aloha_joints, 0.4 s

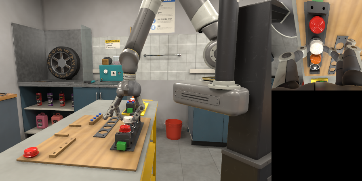R joints -33 23 8 135 -13 23 -6, 353 252 113, 3 4 -100, 67 74 5, 39, tips 0 -33 175, 30 103 174, 0 30 177, -30 95 177. Torso joints 860. Base. Camera -388 689 369, 83 -54 -15, -55 -84 -1
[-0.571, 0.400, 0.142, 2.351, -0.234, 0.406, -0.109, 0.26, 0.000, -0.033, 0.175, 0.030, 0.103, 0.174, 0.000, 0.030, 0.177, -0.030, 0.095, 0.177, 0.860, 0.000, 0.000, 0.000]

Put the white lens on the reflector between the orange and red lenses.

[-0.577, 0.408, 0.136, 2.349, -0.238, 0.405, -0.104, 0.16, 0.000, -0.021, 0.172, 0.030, 0.108, 0.169, 0.000, 0.013, 0.173, -0.030, 0.095, 0.177, 0.860, 0.000, 0.000, 0.000]
